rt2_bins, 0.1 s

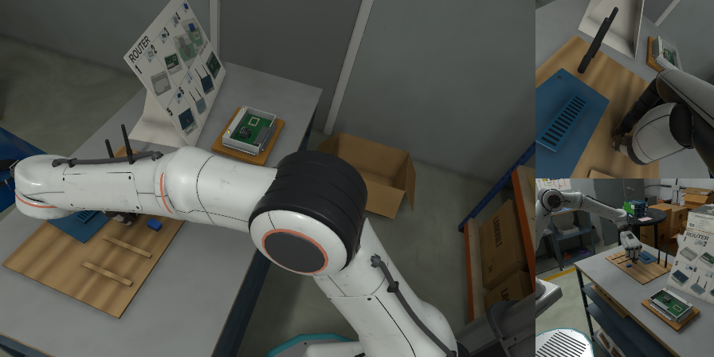R 555 -398 31, -1 -2 -100, -53 -85 2, 0, tips 21 53 176, 25 70 177, 9 62 98, -14 59 87, -31 57 79. Camera 360 102 726, -14 -66 -74, -99 8 11

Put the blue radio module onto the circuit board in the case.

0 128 128 128 128 128 128 255 128 128 128 128 129 128 128 128 127 128 128 128 128 128 128
